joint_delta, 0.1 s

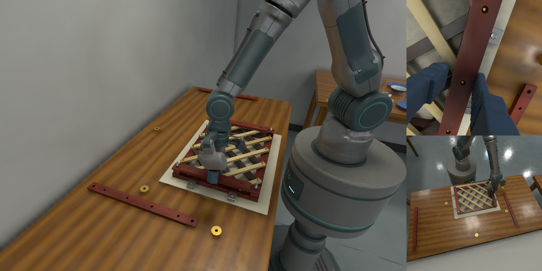R joints -7 27 125 16 25 16, 470 87 62, 5 12 -99, 38 92 13, 37. Torso joints 202. Base. Camera 522 604 576, -3 -83 -56, -100 2 2

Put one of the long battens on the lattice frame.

R499482497488520514500 B500500500
